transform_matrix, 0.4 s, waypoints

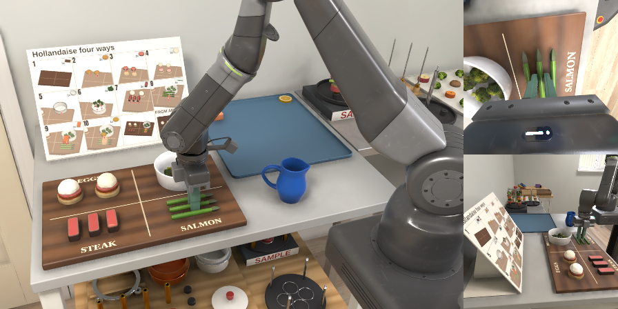R 389 347 34, 0 0 -100, -100 1 0, 13. Base. Camera -384 551 696, 78 -30 -55, -34 -94 3
matrix: -0.011 -1.000 0.002 0.389 -1.000 0.011 -0.003 0.347 0.003 -0.002 -1.000 0.034; gripper: 0.013
base: 0.000 0.000 0.000

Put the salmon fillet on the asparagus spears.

matrix: -0.011 -1.000 0.003 0.391 -1.000 0.011 -0.002 0.346 0.002 -0.003 -1.000 0.044; gripper: 0.016
